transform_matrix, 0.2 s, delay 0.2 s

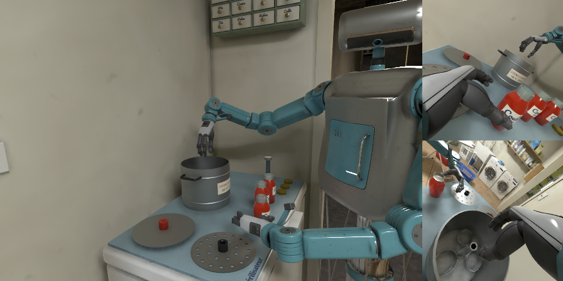R 528 -358 239, 2 3 -100, 56 83 4, 54, tips 15 12 124, 24 81 125, 7 82 125. L 417 -31 84, -40 -88 -27, -91 41 0, 95, tips 15 8 124, 21 -101 125, 4 -102 125. Base. Camera 665 719 504, -14 -97 -19, -99 15 -4
right matrix: -0.830 0.557 0.020 0.528 0.558 0.830 0.033 -0.358 0.002 0.038 -0.999 0.239; gripper: 0.054; thumb: 0.015 0.012 0.124; index: 0.024 0.081 0.125; middle: 0.007 0.082 0.125
left matrix: -0.116 -0.911 -0.395 0.417 -0.245 0.412 -0.878 -0.031 0.963 -0.005 -0.271 0.084; gripper: 0.095; thumb: 0.015 0.008 0.124; index: 0.021 -0.101 0.125; middle: 0.004 -0.102 0.125
base: 0.000 0.000 0.000

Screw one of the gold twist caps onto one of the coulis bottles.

right matrix: -0.878 0.479 0.006 0.419 0.479 0.878 0.020 -0.367 0.004 0.020 -1.000 0.249; index: 0.024 0.081 0.126
left matrix: -0.117 -0.915 -0.386 0.397 -0.253 0.404 -0.879 -0.039 0.960 -0.005 -0.279 0.077
